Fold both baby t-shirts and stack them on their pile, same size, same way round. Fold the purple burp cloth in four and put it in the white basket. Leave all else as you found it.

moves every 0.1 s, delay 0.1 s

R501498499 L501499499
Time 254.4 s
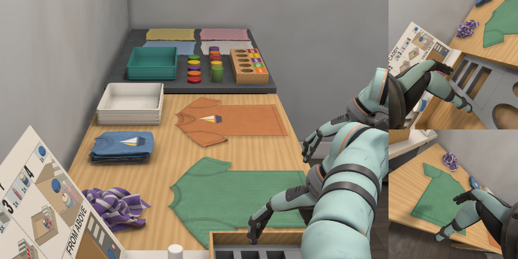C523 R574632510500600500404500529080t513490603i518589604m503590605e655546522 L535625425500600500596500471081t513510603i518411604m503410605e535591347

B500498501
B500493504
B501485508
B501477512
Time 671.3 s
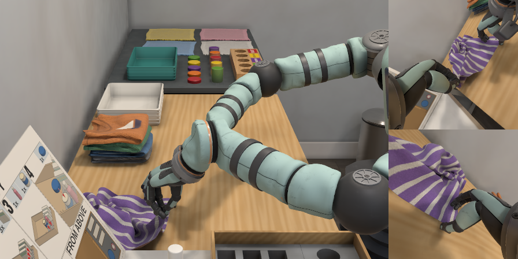C523 R480663519496600501403496525045t513510604i518569605m504568605e546604573 L485641471500600500592500462000t514458601i518455605m505458603e560598411

hold
Rt500502500i500498500m500499500
R499501502t500505500i500497500
Rt501517498i500490499m500495499
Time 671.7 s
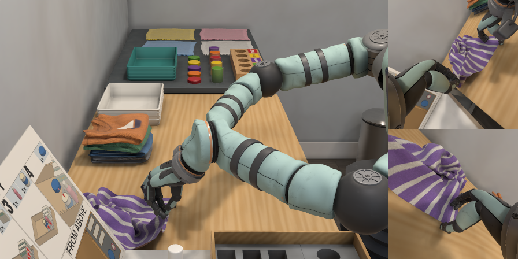C523 R479663519497600501403497525045t513510604i518568605m504568605e546604573 L485641471500600500592500462000t514458601i518455605m505458603e560598411

R498501502t501523496i500487498m500493499
R498501502t502531491i499482496m500490498
R498500502500500502500t503531488i499480494m500487497
Rt502518493i500487496m500489498
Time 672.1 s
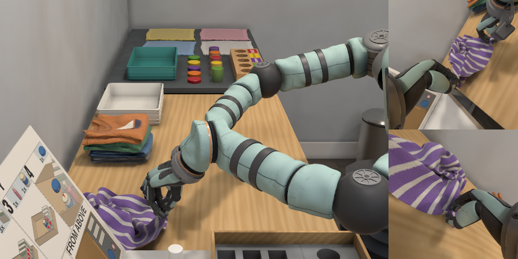C523 R478664519496600501403496525008t514535599i517551602m504559603e546604573 L485641471500600500592499462000t514458601i518455605m505458603e560598411

R500498502t500504500i500495500m500494500 L502498501500500501500
Rt500499501i500496500
R499498501500500501500t499497502i500497500m500500502
R498498501t499495502i500499500m500502501
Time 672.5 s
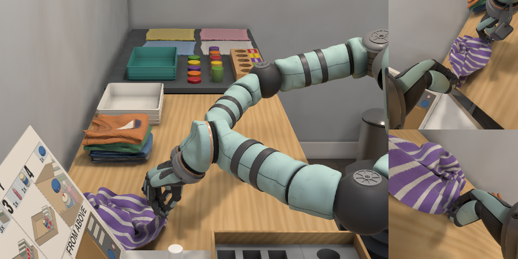C523 R478664519495600501403495525000t514538600i517550603m504551603e546604573 L485641471500600500592500462000t514458601i518455605m505458603e560598411

R499498502500500501500t499491504i500502501m500502502
R500498502t499488504i500505502m500503502
R500499501501500501500t499492503i500503502m500500501
R499499501501500502500t500501500i500500501
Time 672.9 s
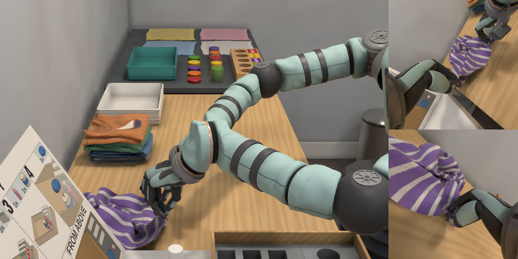C523 R476663520494600501403493525010t513530603i517552605m504553605e546604573 L485641471500600500592500462000t514458601i518455605m505458603e560598411

Rt501509498i500494498m500497499
R499500502500500502500t502519494i500488496m500495498
R499500502500500502500t503525489i499484493m500492497
R500498501500500502500t503524486i499484492m500491496
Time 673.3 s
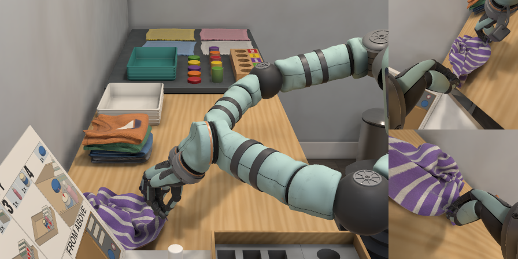C523 R475664520491600502404491525000t514537602i518548604m504550604e546605572 L485641471500600500592500462000t514458601i518455605m505458603e560598411

R500498501501500503500t503523486i499483492m500493497
R500498501501500503500t504523485i499482491m500493497
R500498501500500503500t502523486
R500498501500500503500t502524486i495482492
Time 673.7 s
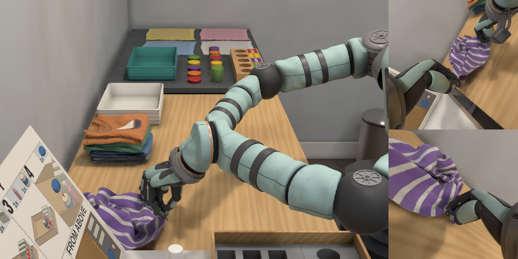C523 R475663520487599503404487525000t515540601i521547604m503546602e546605572 L485641471500600500592500462000t514458601i518455605m505458603e560598411

R500498502501500503500m501494498
Ri497481491
R502499501500500501500t503524485i497480490m501493497
Rt503525485i498479490
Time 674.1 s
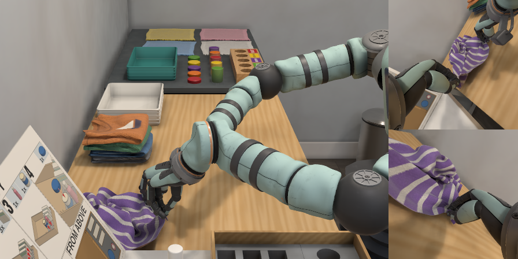C523 R474663520484599504404483525000t514540601i518548605m504545603e546605572 L485641471500600500592500462000t514458601i518455605m505458603e560598411

R501498501m500492497
hold
Rt503525484i498478489
Rt503526484m500492496
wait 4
Rm501492496
hold
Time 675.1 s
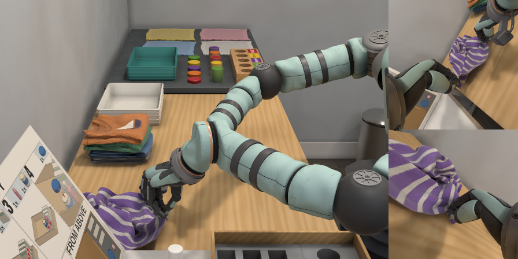C523 R474663520484599504405483525000t514540602i518548605m504545603e546605572 L485641471500600500592500462000t514458601i518455605m505458603e560598411

Rt503527483
hold
hold
Ri498477488
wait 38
R502494502500499499500 L501497502
R503490503500497498500 L502496504
R504488504500497498500 L503495505
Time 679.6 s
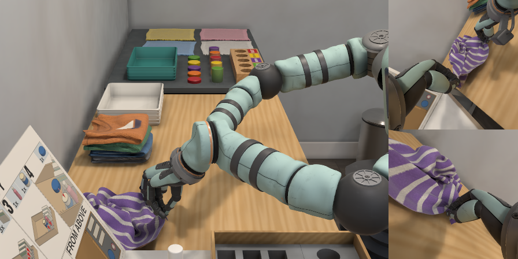C523 R474663520484599504404484524000t515540602i518548605m504544604e546605573 L485641471500600500592500462000t514458601i518455605m505458603e560598411

R504488504499497498500 L503495505
R503488504499497498500 L502496505
R503487504499497498500e498491507 L502495505
R506483506500495498500e498488512 L503492506
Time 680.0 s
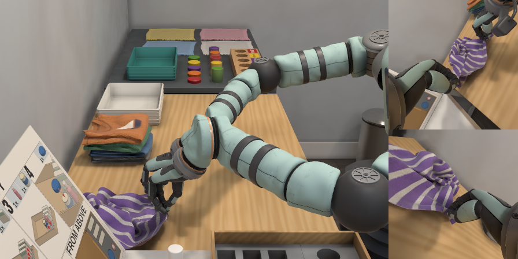C523 R475658521487599502403487520000t515540602i518548605m504544604e546602577 L485640473500600500592500462000t514458601i518455605m505458603e560597412

R508478509500494499500e499488518 L505489507501500501500
R509476510500493499500e500488519 L505486508501500502500
R509476510500493499500e501488519 L505486509
R509475510500493499500t502527483e502487518 L505487508500500502500
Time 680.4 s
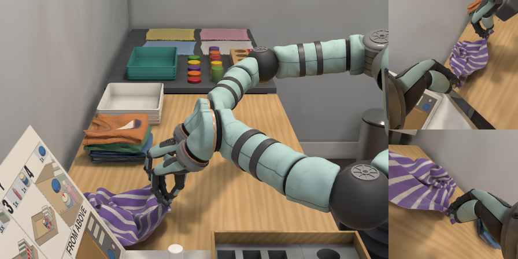C523 R478650524489599501401489511000t515540602i518548605m504544604e545596585 L486636476498600501592502462000t514458601i518455605m505458603e559596412

R509476510500493498500 L505488508501500502500
R509476509499493498500 L505487508
R509476509500494499500 L505487508501500501500
R509475510500495499500 L505485508501500502500
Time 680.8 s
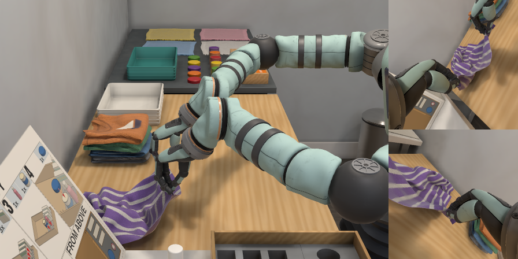C523 R481640528491600500400491500000t516540602i518548605m504544604e547591594 L488631479496600502592504462000t514458601i518455605m505458603e559594412

R510475510500495499500m500492496 L505482506
R511475511500495500500 L506481506500500501500
R511475511500495501500 L507481507500500501500
R511475511500496500500 L506481507500500501500
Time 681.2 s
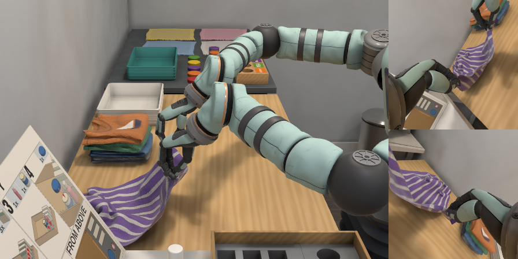C523 R485630533491600499401491493000t516540602i518548605m503544604e549585601 L490624482494600502592506462000t514458601i518455605m505458603e558591413

R511475510500496500500 L505482507501500502500
R510475510500495500500 L506482507
R510475511500495500500 L506481506
R511474511500496500500 L506481506500500501500
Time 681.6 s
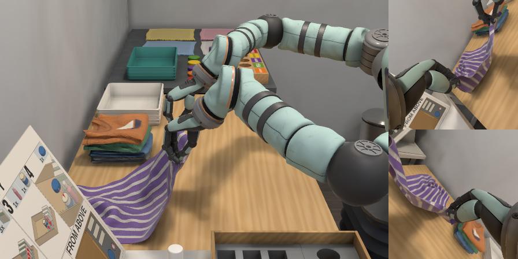C523 R490619537490599498402490486000t516540602i518548605m503543603e552580608 L492617485492600503592509462000t514458601i518455605m505458603e558587413

R510476510500496500500 L506483506501500502500
R507485506 L504489504
R503495502500499500500
hold
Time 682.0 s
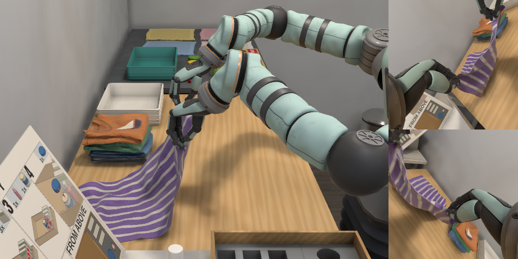C523 R493611541490599498402490480000t516540602i518548605m503543603e556575613 L494610487490599504592511462000t514458601i518455605m505458603e557584414

hold
hold
R502498500
hold
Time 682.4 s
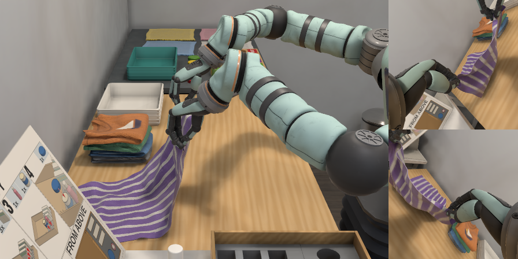C523 R493611541490599498403490480000t516540602i518548605m503543603e556575613 L493611487490599504592511462000t514458601i518455605m505458603e557584414

R502498499
hold
R501498500
hold
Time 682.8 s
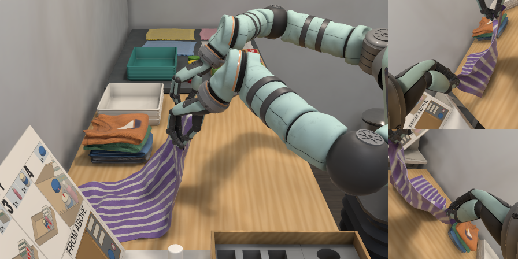C523 R493611541490599498403490480000t516540602i518548605m503543603e556575613 L494611487490599504592511462000t514458601i518455605m505458603e557584414

hold
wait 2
R496487499499499504500 L500487498501498504500
R490476497498497508500 L499476495502495507500
R489472496498497509500 L500472494503494508500
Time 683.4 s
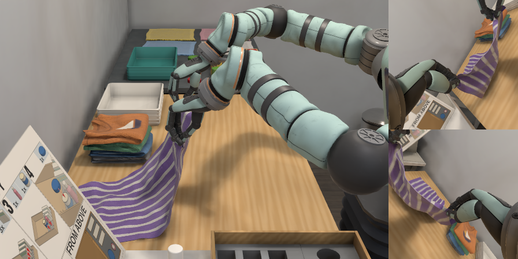C523 R491607540486599497403486479000t516540602i518548605m503543603e556575613 L493607487486599505592515464000t514458601i518455605m505458603e558583413

R489472496498497509500 L500472495503494509500
R488472496497497509500 L499472495503494509500
R488473496497497509500e499496497 L498473495502494509500
R488474495497496509500i498476488e499497497 L498474495502494509500
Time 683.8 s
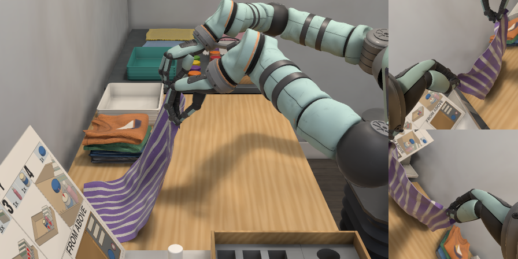C523 R485595538473596492407472475000t516540603i518548605m503543603e555573612 L492595484473596507592528474000t514458601i518455605m505458603e560579411

R487475495497495508500e498499496 L498475496502494508500
R487476494497494508500m501493496 L498476496501494508500
R487477493497494508500t502528482 L498477495501494508500
R487476493497494508500 L498476495501494508500
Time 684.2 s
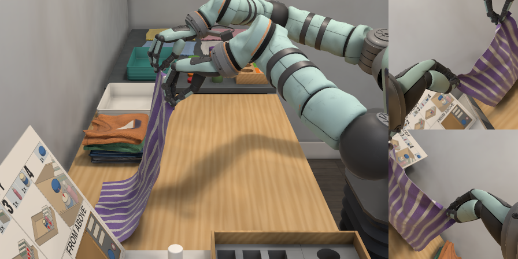C523 R479585536463592486413461470000t516540603i518548605m504543603e555572610 L490585482461592507590540483000t514458601i518455605m505458603e560576411

R487477494497494508500 L498477496501494508500
R487477494497495508500 L497476496501495508500
R488476494497495508500 L498476496501495508500
R488474494497494508500 L499475496501494508500
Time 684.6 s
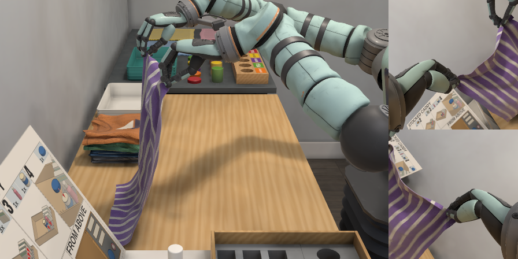C523 R472575533455587479421450464000t516539603i518548605m504543603e553572607 L488575480450586505586550491000t514458601i518455605m505458603e561573412

R489473494496494508500 L499473498500494508500
R490473494496495507500 L499473498500495508500
R490473495496495507500 L500473498500495508500
R490473494496495507500 L500473498500495508500
